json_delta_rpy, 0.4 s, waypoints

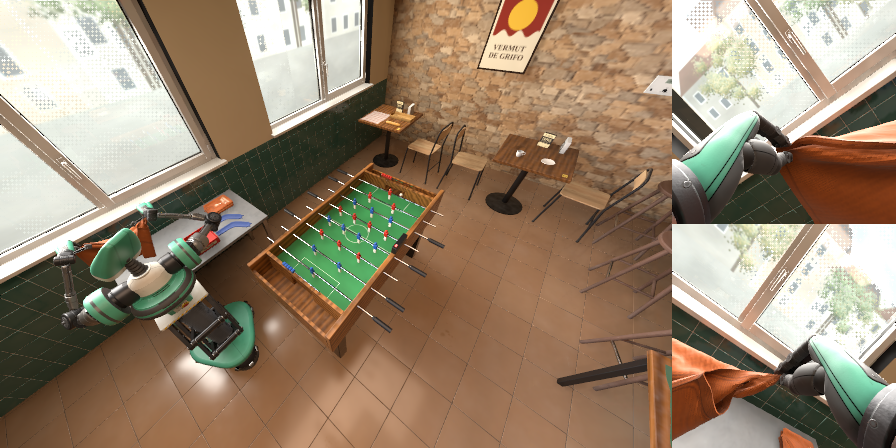R 531 -189 442, 62 2 -79, 79 3 62, 0, tips 10 45 124, 22 54 127, 4 52 127, -12 47 122, -27 49 109. L 570 192 430, 61 -4 -79, -79 5 -61, 1, tips 14 -41 124, 21 -56 127, 6 -58 126, -13 -48 122, -28 -49 110. Base. Camera -1169 -233 1436, 46 -48 -74, -77 -64 -6

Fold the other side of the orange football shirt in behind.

{"right": {"position": {"x": 11.7, "y": -8.4, "z": 1.4}, "rotation": {"roll": -0.3, "pitch": -1.6, "yaw": -1.4}, "thumb": {"thumb_x": 6.8, "thumb_y": 18.7, "thumb_z": -7.4}, "index": {"index_x": -2.3, "index_y": -16.9, "index_z": -6.2}, "middle": {"middle_x": 0.6, "middle_y": -9.6, "middle_z": -5.1}, "ring": {"ring_x": 0.0, "ring_y": -0.1, "ring_z": 0.0}, "little": {"little_x": 0.1, "little_y": 0.0, "little_z": 0.0}}, "left": {"position": {"x": -21.1, "y": 26.0, "z": 8.8}, "rotation": {"roll": -0.1, "pitch": -1.5, "yaw": 4.3}, "grip": 0.00, "thumb": {"thumb_x": 7.6, "thumb_y": -40.4, "thumb_z": -23.7}, "index": {"index_x": -2.6, "index_y": 27.3, "index_z": -13.2}, "middle": {"middle_x": -0.8, "middle_y": 14.0, "middle_z": -7.0}, "ring": {"ring_x": 0.0, "ring_y": 0.1, "ring_z": 0.0}, "little": {"little_x": 0.1, "little_y": 0.0, "little_z": 0.0}}}
